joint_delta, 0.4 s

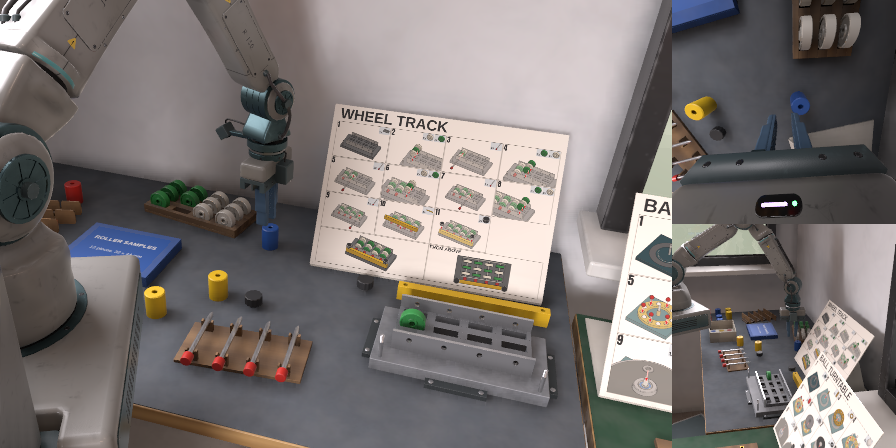R joints 29 50 -12 100 17 32 -109, 473 -320 86, 0 0 -100, 85 -53 0, 20. Torso joints 599. Base. Camera -526 -219 648, 85 -20 -50, -19 -98 7

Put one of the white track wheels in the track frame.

R387545477415526548612500 T502 B500500500
